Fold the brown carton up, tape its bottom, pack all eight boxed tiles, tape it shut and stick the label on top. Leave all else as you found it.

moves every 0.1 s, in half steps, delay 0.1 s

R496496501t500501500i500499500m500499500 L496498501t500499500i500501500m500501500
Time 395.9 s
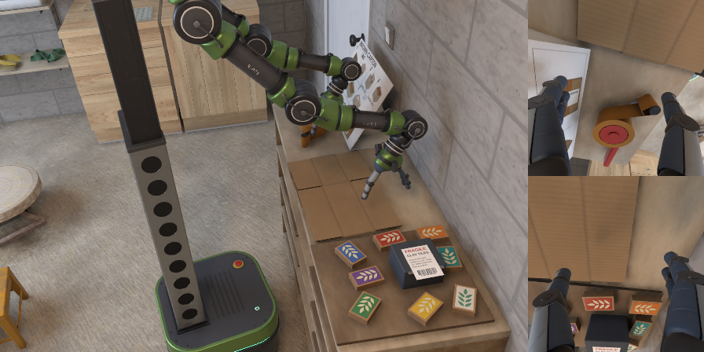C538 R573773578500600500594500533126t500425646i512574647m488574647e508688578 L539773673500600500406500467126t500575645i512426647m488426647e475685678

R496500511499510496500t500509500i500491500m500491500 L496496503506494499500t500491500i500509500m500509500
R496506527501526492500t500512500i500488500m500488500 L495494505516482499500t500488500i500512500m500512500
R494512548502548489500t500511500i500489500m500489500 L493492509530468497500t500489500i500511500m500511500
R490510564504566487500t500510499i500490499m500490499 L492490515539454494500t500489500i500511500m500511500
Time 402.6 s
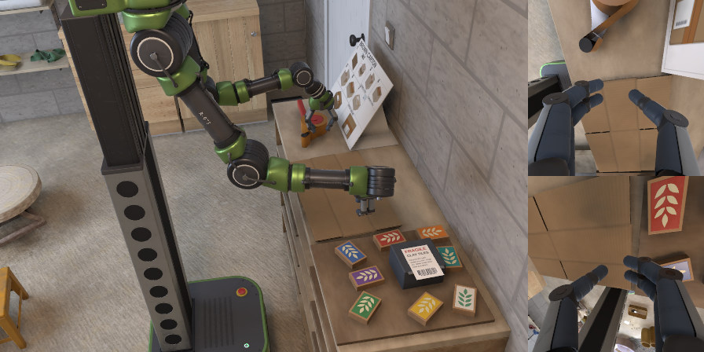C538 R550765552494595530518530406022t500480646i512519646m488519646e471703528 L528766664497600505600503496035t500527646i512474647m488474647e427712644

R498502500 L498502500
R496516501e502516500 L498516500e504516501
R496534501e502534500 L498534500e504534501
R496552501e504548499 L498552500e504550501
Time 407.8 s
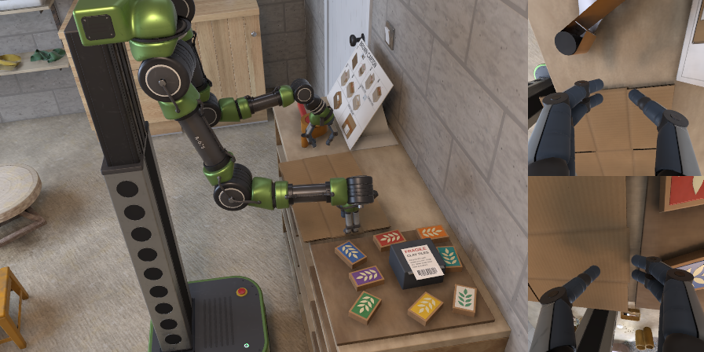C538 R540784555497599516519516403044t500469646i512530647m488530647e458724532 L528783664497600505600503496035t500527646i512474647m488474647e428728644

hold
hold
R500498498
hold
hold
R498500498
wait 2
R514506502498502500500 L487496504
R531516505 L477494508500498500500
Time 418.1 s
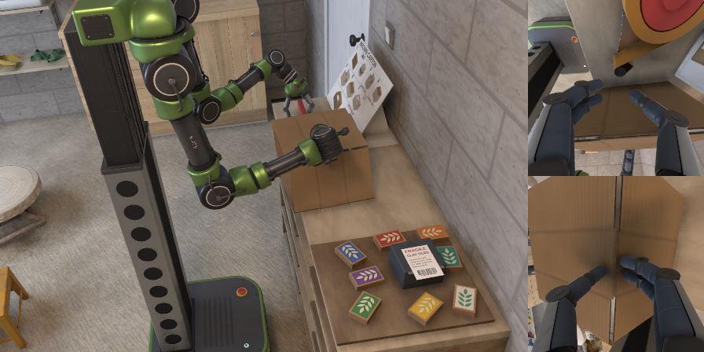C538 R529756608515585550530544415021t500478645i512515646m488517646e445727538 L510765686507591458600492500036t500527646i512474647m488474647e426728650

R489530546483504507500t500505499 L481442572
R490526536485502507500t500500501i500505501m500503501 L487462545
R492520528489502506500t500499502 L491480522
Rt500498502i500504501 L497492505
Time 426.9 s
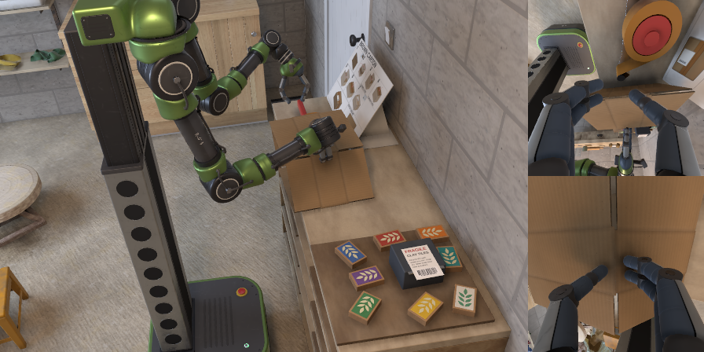C538 R527762618510592538525535410022t500480646i512519647m488519647e449726542 L507755700507591458600492499036t500527646i512474647m488474647e432726659

R504476465511498494500
R509460444518496489500
R512452423526494486500
R514450413528494485500 L497498496502502498500
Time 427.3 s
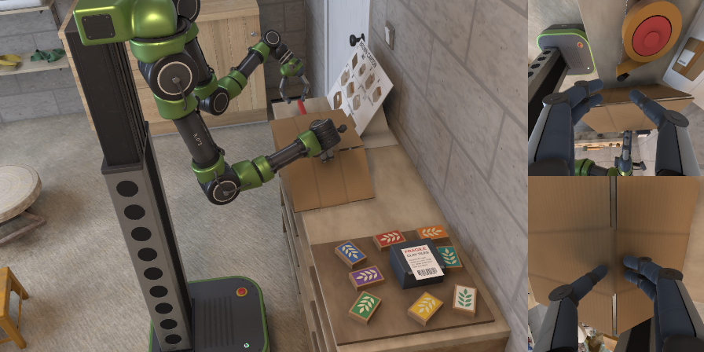C538 R528759614512590543527539412022t500479646i512519647m488519647e447727540 L507755700507591458600492499036t500527646i512474647m488474647e432726659

R516454410523494490500 L499504494507514495500
R516460412516496497500t500501500 L501510494515530491500
R516468422508496501500 L505520491528554487500
R513476431 L508528489538572482500
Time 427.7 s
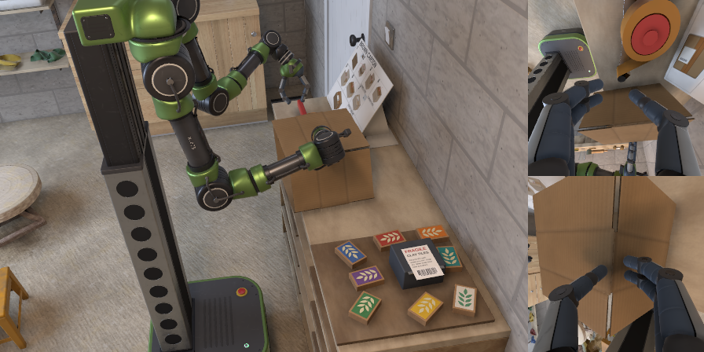C538 R530751600516582555533549419022t500479646i512519647m488519647e444727536 L507756699506592461599490492036t500527646i512474647m488474647e432726658

R513482431 L514530486546586474500
R512484427500500500500 L518530487547594468500
R514480423 L524526488548596462500
R512476423 L533524489548598458500
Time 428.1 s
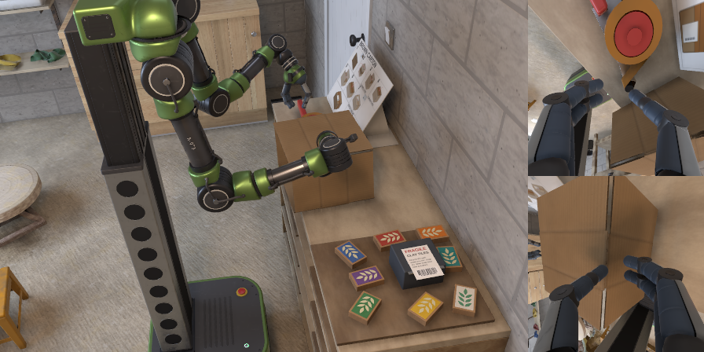C538 R533747588515581557533550420021t500480646i512519647m488519646e446727534 L509761698505598482583486446036t500527646i512474647m488474647e432726657

R513474429 L539520490545598454500
R511478441500498498500t500496500i500504500m500504500 L544514487545598452500
R506498461502494486500t500493500i500507500m500507500 L548508484542596448500
R498522478505486469500m500507500 L550504482542594445500
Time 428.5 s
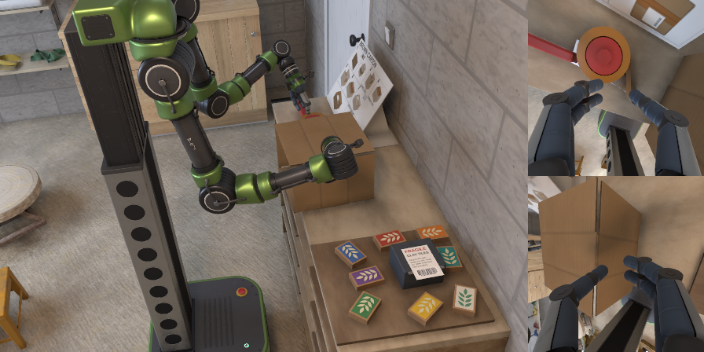C538 R535743576515581557533550420022t500480646i512519647m488519647e448727532 L516765697526596501536491407036t500527646i512474647m488474647e432726655

R496546488509478444500 L549498478539594441500
R495560493512472425500 L544496474537594439500
R497566492513470407500 L540492471536592437500
R499564494511472397500 L538488470536592435500
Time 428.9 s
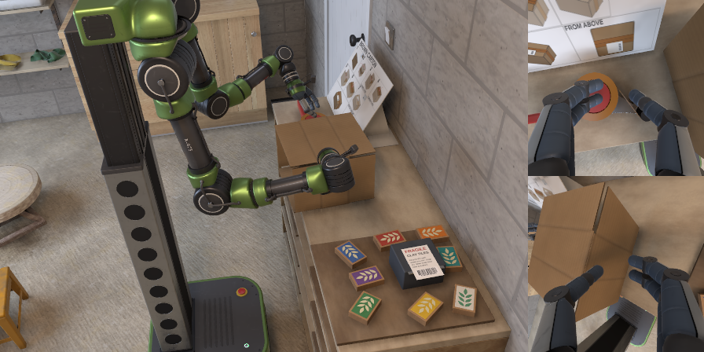C538 R536749573530572563554542427035t500473646i512525647m488526647e443727531 L525765694557582499481511402036t500527646i512474647m488474647e432727655

R499556494508474389500 L531486467536590433500
R499548494506476388500 L524486464533590432500
R497538494500476387500 L516486463531590430500
R497532494495478385500 L508486460531588428500
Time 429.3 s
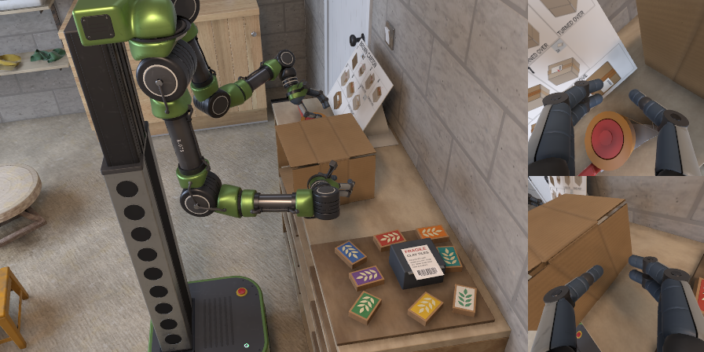C538 R537759572554541573580503440035t500473646i512526647m488526647e435728532 L532763688578558476446544429036t500527646i512474647m488474647e433726656

R494526499489478386500 L499490458531588428500
R492524501485476387500 L491492457530588426500
R488520502481474388500 L485496456528588426500
R488520504480472388500 L478502455526588427500
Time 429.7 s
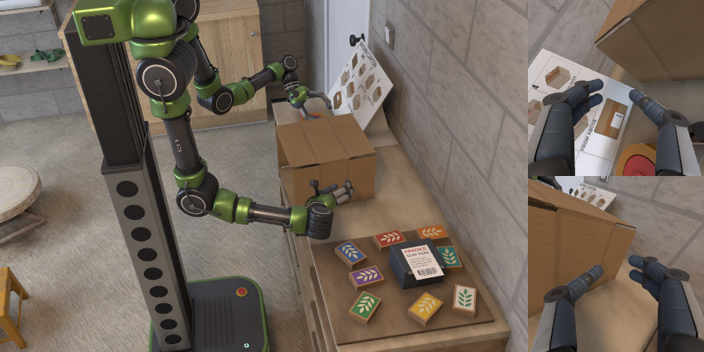C538 R537763572559505580570448451035t500473646i512526647m488526647e434728532 L533760680576531443445578469036t500527646i512474647m488474647e437725659

R487520508478468390500 L472506456526588425500
R487520510476466390500 L469512457524586425500
R487522510474464393500 L465518461524586423500
R489522510474464393500 L466526463522586421500
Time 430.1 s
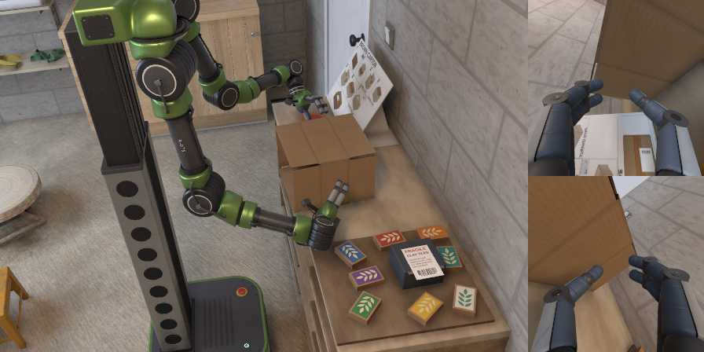C538 R535766574539482590529410469035t500473646i512526647m488526647e439728531 L528761672548514413478597503036t500527646i512474647m488474647e442723663

R494524511474462393500 L468532467522584421500
R500524510475460395500 L470536468520584422500
R508524509475462399500 L477540471518578424500
R513522506477464409500 L482540475517572428500
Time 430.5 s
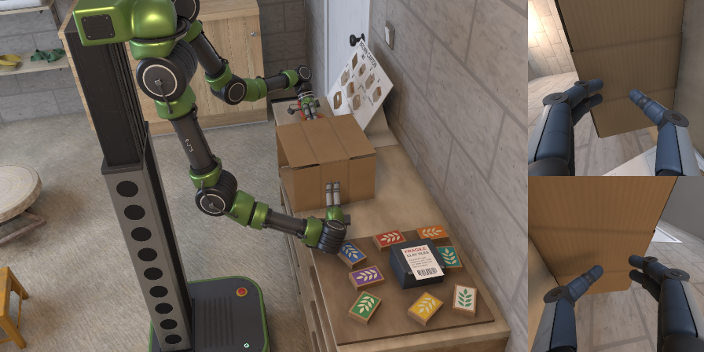C538 R533770576505481598474405483035t500473646i512526647m488526647e448727530 L522766666506513401528595514036t500527646i512474647m488474647e449720667

R513518504481470424500 L487536480514560439500
R511512502487478443500 L490526486511544454500
R504506501492488465500 L492516491506526473500
hold
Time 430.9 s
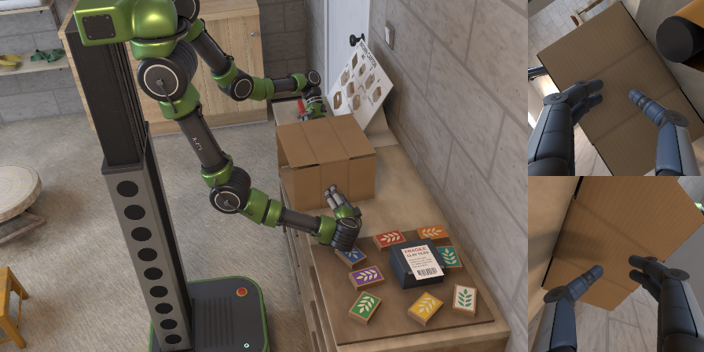C538 R535774577481496598436425484035t500473646i512526647m488526647e457724529 L519773663476524406564577503036t500527646i512474647m488474647e454717668

L498500498501504496500
hold
hold
R497500519 L505498491
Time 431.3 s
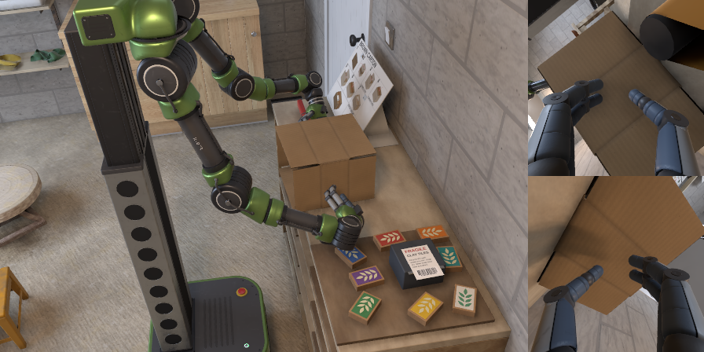C538 R535775577479499598431429484035t500473646i512526647m488526647e458724529 L519774662472526408568573500036t500527646i512474647m488474647e455717668

R496500539500498500500 L509498482
R496498549 L510498476
R495496543500500502500 L508496476500498500500
R496488527501504508500 L506488485495492507500
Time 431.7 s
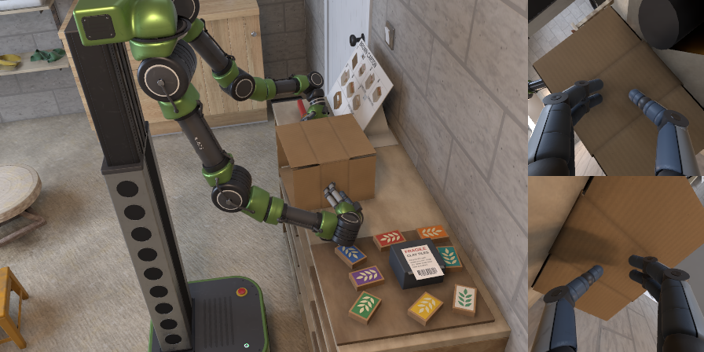C538 R535775582478499598431429484035t500473646i512526647m488526647e458724530 L520774660472526408568573500036t500527646i512474647m488474647e455717667

R500478510503506516500 L503478491490486514500
R499464506506508523500 L503468491485480519500
R501456504507510529500t500498501 L503460491482476523500
R501450504508512535500 L505454491478470528500t500503501
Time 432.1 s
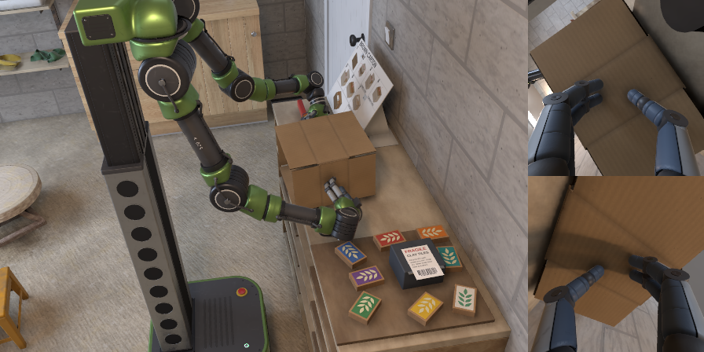C538 R535772584482497598436425486034t500474645i512526647m488526647e455725531 L522771659477522405564577502034t500525645i512474647m488474647e454718666

R503446504508514539500t500497501i500501500 L505450491475466532500
R503450504509516543500 L507452491476462536500t500504501
R503454504509518545500 L506458489478458540500
R503458504508522547500 L508462489479456544500
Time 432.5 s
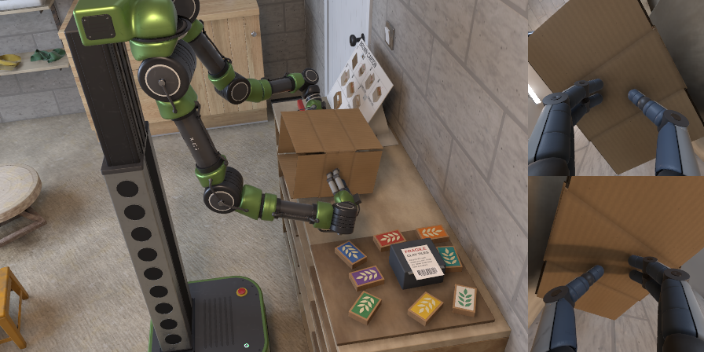C538 R537763584492490599452413487034t500474645i512525646m488526647e451726531 L523763659494507400549587504035t500526645i512474647m488474647e450720665

R505460503508524549500t500497501i500502501 L508464489477454546500
R505464503506526552500 L509466490475454547500
R505468503505526554500 L509470490473456547500
R503474504503528554500t500497501 L509476490474458549500
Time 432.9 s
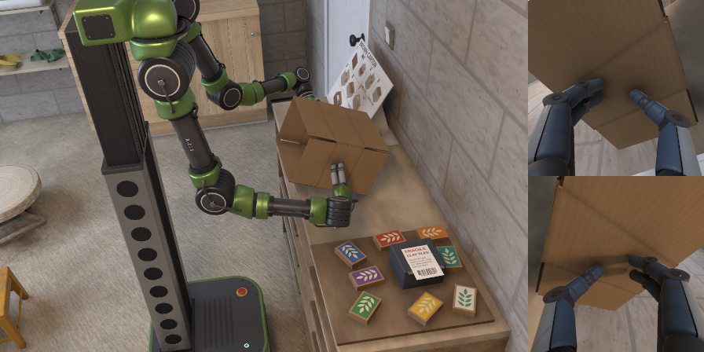C538 R538757584509487599476403489035t500474645i512525646m488526647e445727532 L526757659520498402523597503037t500528645i512474647m488474647e443723661

R505478505501530555500i500502501 L511480490476460551500t500500501i500499500
R503482506499530553500t500496501 L513484490480462550500
R505486507499530553500 L513488490482466550500
R503492508496528551500 L513496490486468549500t500500501
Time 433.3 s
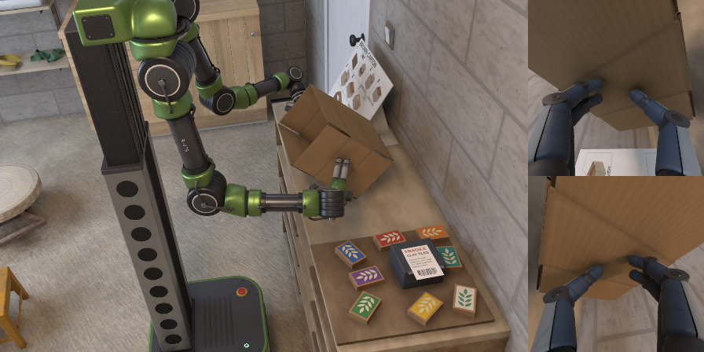C538 R540753583529493595506401491035t500474645i512525647m488526647e439728532 L528753659544496410495600493037t500528645i512474647m488474647e437725657

R505498507494526550500i500502500 L512500488488472551500
R505502507494522548500 L514506488492474548500
R507506507493520546500 L514508488494476548500
R507516507493516544500 L514516488495480543500t500504501
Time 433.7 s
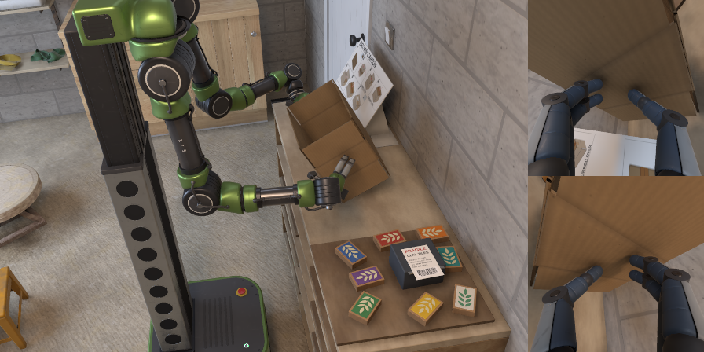C538 R542753583544508589533406492037t500473645i512527647m488526647e437728532 L531753659559506420469594485034t500525645i512473647m488474647e435726655

R507524507495512541500i500499500 L512524488497482541500
R507530507494508537500 L513530490498484539500t500505501
R507528507496506535500 L511532490500484535500
R505526507497504531500 L509528490501486530500t500506502
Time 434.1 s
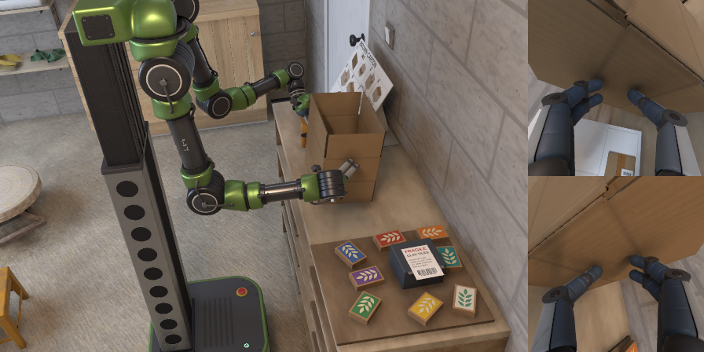C538 R544757583548524585554416493037t500473645i512527647m488526647e440728533 L533757659565521427449584479034t500525645i512473647m488474647e435726654

R503522506498504525500 L507524491500490524500
R503514504501502516500 L503516493499494516500t500507502
R502510498t500496502i500499500 L502510498
R503504483t500495502 L498506512499498504500t500509502
